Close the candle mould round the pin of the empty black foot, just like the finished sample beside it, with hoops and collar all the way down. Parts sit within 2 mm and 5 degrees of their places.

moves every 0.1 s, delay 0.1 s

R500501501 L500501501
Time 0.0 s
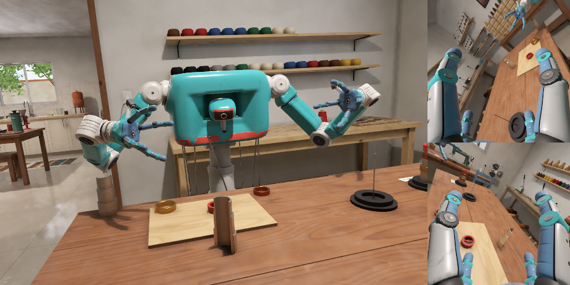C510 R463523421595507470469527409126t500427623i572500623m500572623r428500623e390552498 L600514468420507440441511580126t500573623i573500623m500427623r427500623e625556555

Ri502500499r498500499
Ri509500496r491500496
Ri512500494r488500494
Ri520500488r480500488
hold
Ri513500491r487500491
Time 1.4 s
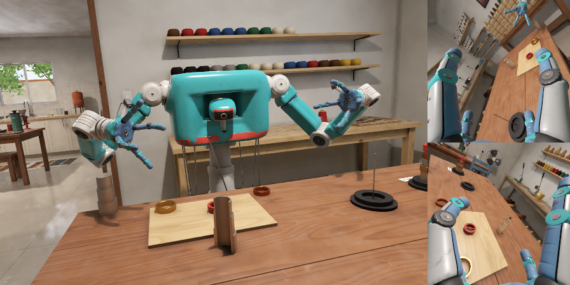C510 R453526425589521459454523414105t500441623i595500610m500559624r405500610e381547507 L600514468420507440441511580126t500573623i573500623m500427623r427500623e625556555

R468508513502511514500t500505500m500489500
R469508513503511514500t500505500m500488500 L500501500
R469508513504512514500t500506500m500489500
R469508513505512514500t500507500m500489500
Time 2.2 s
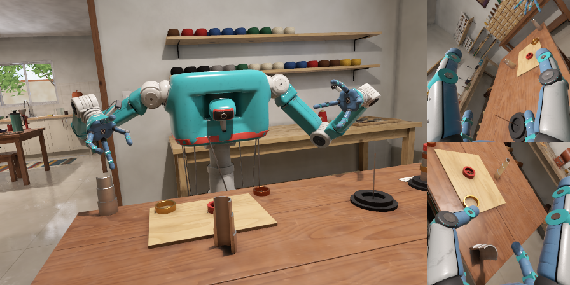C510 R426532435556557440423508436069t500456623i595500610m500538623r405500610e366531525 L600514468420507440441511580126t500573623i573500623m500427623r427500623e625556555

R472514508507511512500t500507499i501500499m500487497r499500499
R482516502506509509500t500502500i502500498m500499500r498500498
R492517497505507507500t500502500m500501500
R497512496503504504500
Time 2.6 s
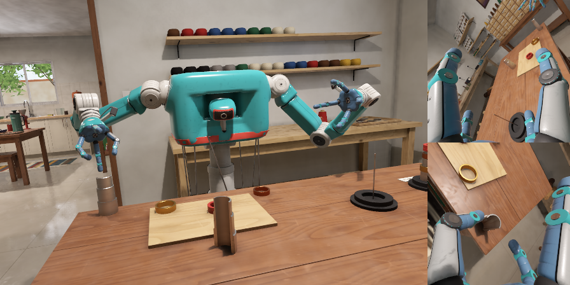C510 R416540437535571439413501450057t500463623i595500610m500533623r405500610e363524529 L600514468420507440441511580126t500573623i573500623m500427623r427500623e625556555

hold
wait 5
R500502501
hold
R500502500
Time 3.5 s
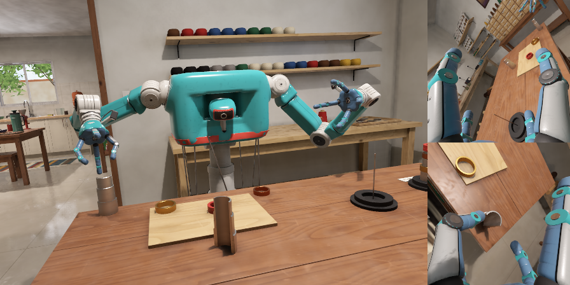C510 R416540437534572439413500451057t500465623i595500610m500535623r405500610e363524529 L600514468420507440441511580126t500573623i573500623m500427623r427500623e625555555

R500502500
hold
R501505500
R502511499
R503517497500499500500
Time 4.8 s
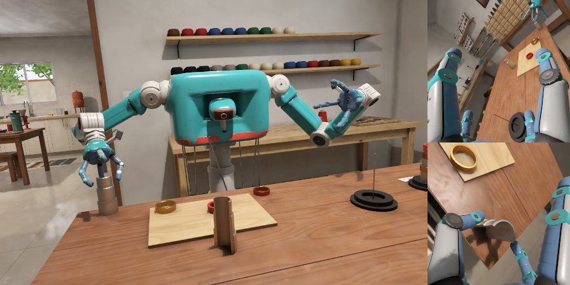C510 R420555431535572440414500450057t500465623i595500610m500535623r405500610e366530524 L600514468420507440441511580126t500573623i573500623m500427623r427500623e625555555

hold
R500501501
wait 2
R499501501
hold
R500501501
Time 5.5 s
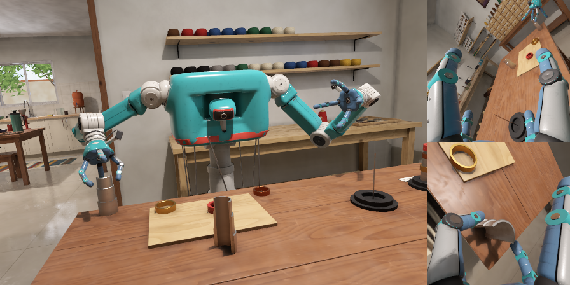C510 R420555431535572440414500450057t500465623i595500610m500535623r405500610e366530524 L600514468420507440441511580126t500573623i573500623m500427623r427500623e625555555

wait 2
Rt500505500m500495500
hold
Rt500505500m500495500
Rt500505500m500495500
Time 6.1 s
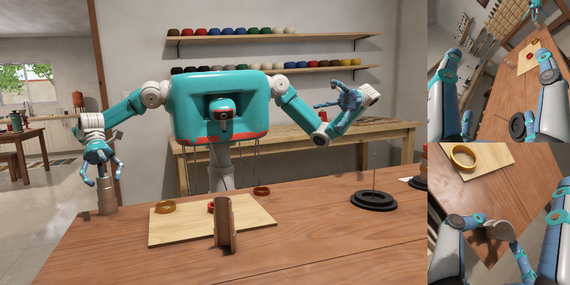C510 R420555431535572440414500450050t500469623i595500610m500532623r405500610e366530525 L600514468420507440441511580126t500573623i573500623m500427623r427500623e625555555

Rt500505500m500495500
Rt500505500m500495500
Rt500505500m500495500
Rt500505500m500495500
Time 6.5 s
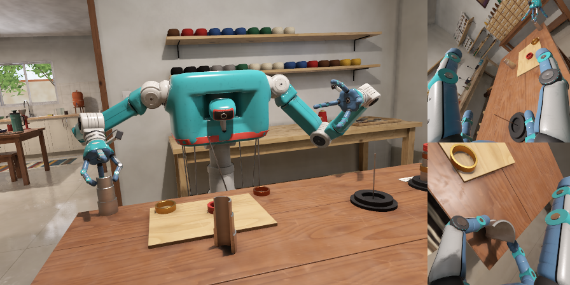C510 R420555431535572440414500450038t500475623i595500610m500527623r405500610e366530525 L600514468420507440441511580126t500573623i573500623m500427623r427500623e625555555

Rt500501500m500499500
Rt500505498i501500499m500492497r499500499
Rt500510495i498500501m500484493r502500501
Rt500514493i495500504m500479490r505500504
R500499500t500513494i494500505m500480491r506500505
R500493500t500513494i495500503m500480491r505500503
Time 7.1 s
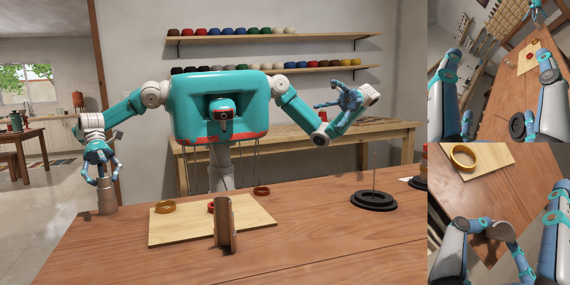C510 R420555431535572440414500450035t500477622i589500615m500525623r411500615e366530524 L600514468420507440441511580126t500573623i573500623m500427623r427500623e625556555

R501485500i497500502r503500502
R502477500
R508471498i495500503r505500503
R516466493
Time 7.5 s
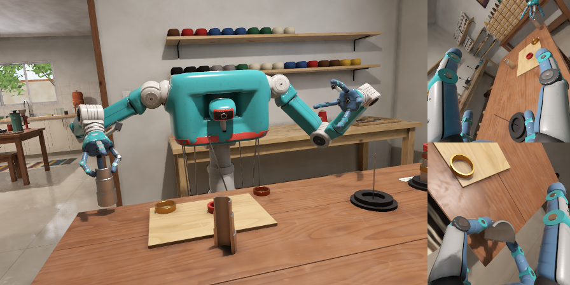C510 R421545430535572440414500450035t500477622i585500617m500525623r415500617e364526520 L600514468420507440441511580126t500573623i573500623m500427623r427500623e625555555

R523466490
R526472489
R523479490i497500501r503500501
R518485493
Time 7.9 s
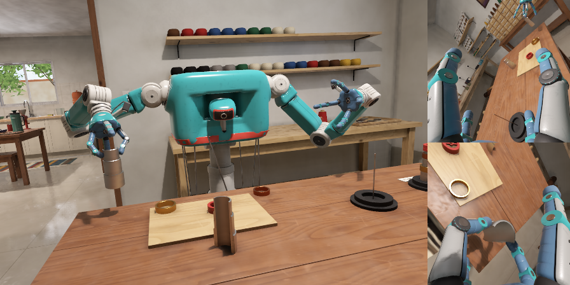C510 R432532426535572440414500450035t500477622i581500620m500525623r419500620e365518506 L600514468420507440441511580126t500573623i573500623m500427623r427500623e625555555

R511492496
Ri496500502r504500502
R500500500
hold
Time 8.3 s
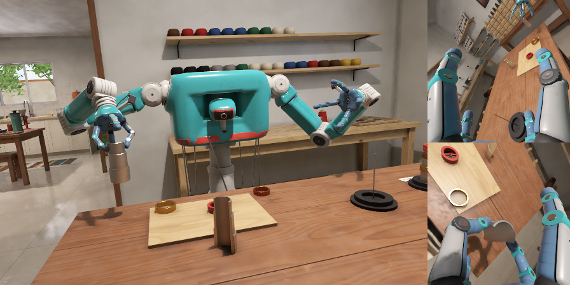C510 R434530424535572440414500450035t500477622i577500621m500525623r423500621e366516502 L600514468420507440441511580126t500573623i573500623m500427623r427500623e625555555

hold
B500500504
B500500514
B500500531
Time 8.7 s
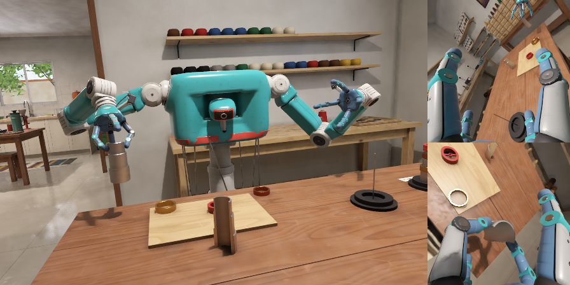C510 R435530424535572440414500449035t500477622i575500622m500525623r425500622e366517502 L601514468421507440441511580126t500573623i573500623m500427623r427500623e625555555

R501501501 L500501502 B500501547
R502501500 L501502502 B500502559
B500503567
B500504571
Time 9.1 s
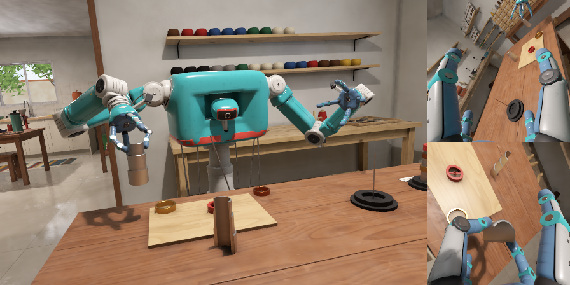C510 R453530415543572446422500438035t500477622i575500622m500525623r425500622e372517485 L611514483430507429430511570126t500573623i573500623m500427623r427500623e623555569

B500506570
B500508565
B500509557
B500511545
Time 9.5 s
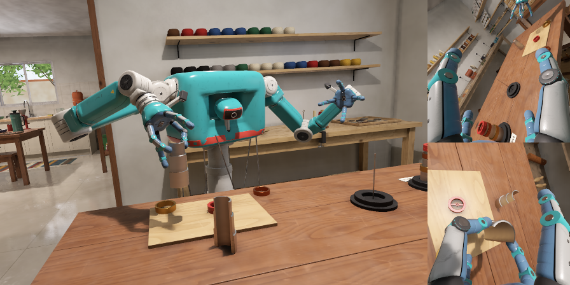C510 R480530407553572456436500423035t500477622i575500622m500525623r425500622e387517459 L621514505445507417417511555126t500573623i573500623m500427623r427500623e615556592

B501512532
B502513518
R499501500 L500502499
L499501499
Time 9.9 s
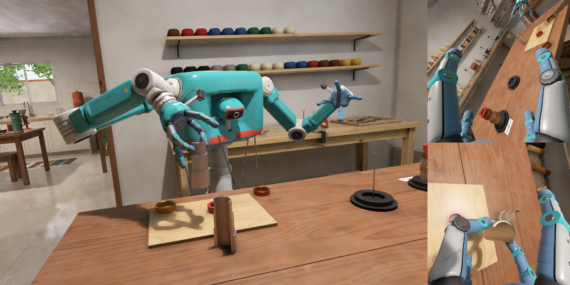C510 R490530405556572460442500419035t500477622i575500622m500525623r425500622e395517448 L623515513452507413413511549126t500573623i573500623m500427623r427500623e610556603

hold
R499501501
hold
hold
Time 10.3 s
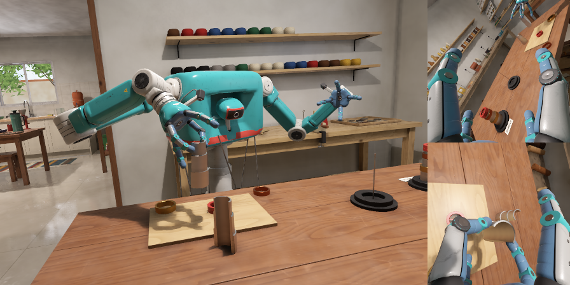C510 R490530405557572460442500419035t500477622i575500622m500525623r425500622e395517448 L623514513452507413413511549126t500573623i573500623m500427623r427500623e610556603

hold
R503495504 B500500500
R507489507
R512480513
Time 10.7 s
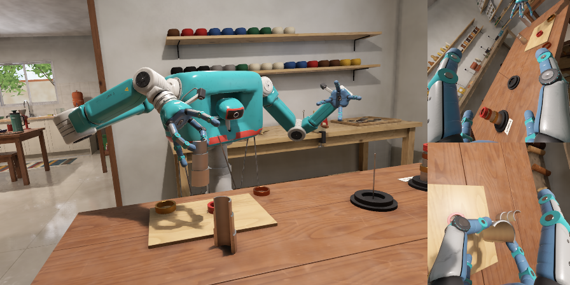C510 R491528407557572460442500418035t500477622i575500622m500525623r425500622e395516448 L623515514452507413413511548126t500573623i573500623m500427623r427500623e610556603

R518474517499500499500 L500501500
R525470519
R531469521 L499501500
R537475518500500499500
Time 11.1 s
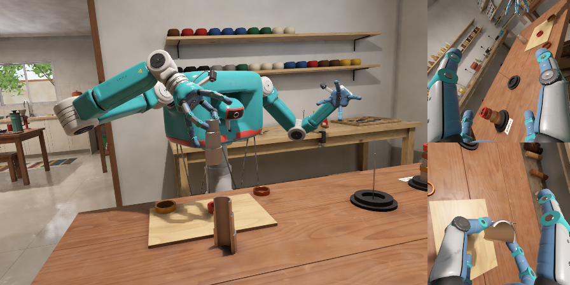C510 R502515415557571459442500418035t500477622i575500622m500525623r425500622e405506437 L623514514452507412413511548126t500573623i573500623m500427623r427500623e610555603

R544482515
R549489511499500499500
R550494509499500498500
R551498508
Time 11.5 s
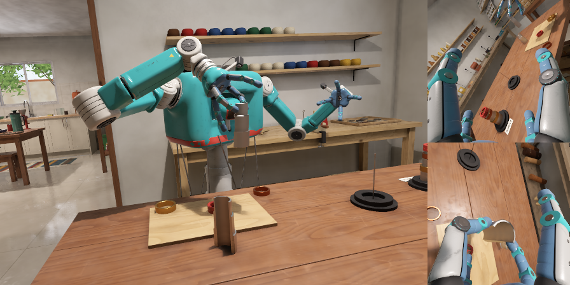C510 R523509419558570459442500419035t500477622i575500622m500525623r425500622e430505424 L623514513452507412413511548126t500573623i573500623m500427623r427500623e610555603

R551500507
R552500507499499499500
R551501507
R551501507499500498500
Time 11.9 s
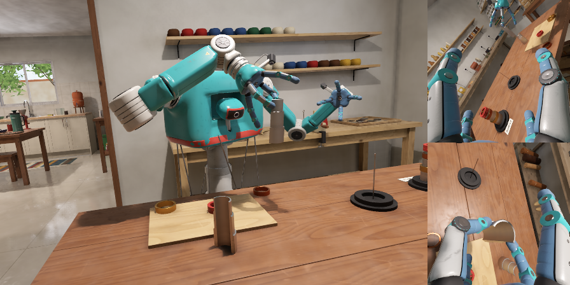C510 R543509421559570459442500418035t500477622i575500622m500525623r425500622e449506421 L623514513452507413413511548126t500573623i573500623m500427623r427500623e610555603

R551500507
R551500507499500499500
R550501507499499499500 L500501501
R551501507499499498500 L500501502
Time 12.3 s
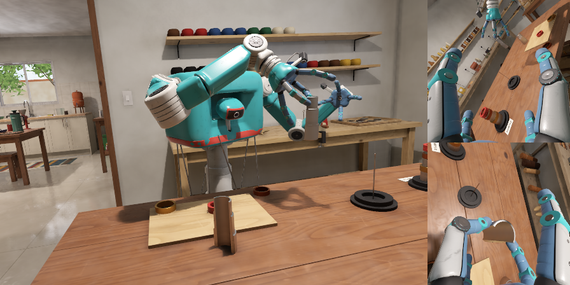C510 R568509424559569458442500418035t500477622i575500622m500525623r425500622e476505425 L623514513452507413413511549126t500573623i573500623m500427623r427500623e610555603

R551501506
R550503503499500499500e539491517
R549506499e537491519
R547510491499500498500e532494519
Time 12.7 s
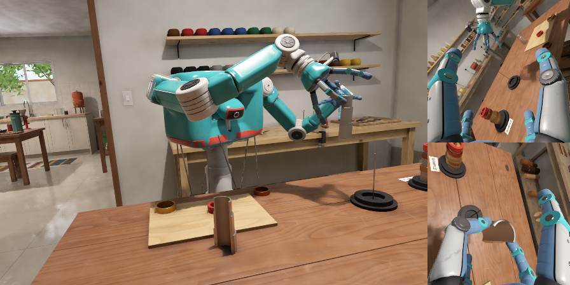C510 R591510425560568457442499418035t500477622i575500622m500525623r425500622e494502432 L623514513452507413413511549126t500573623i573500623m500427623r427500623e610555603

R543516486
R534522485
R524527487499499499500
R513524491
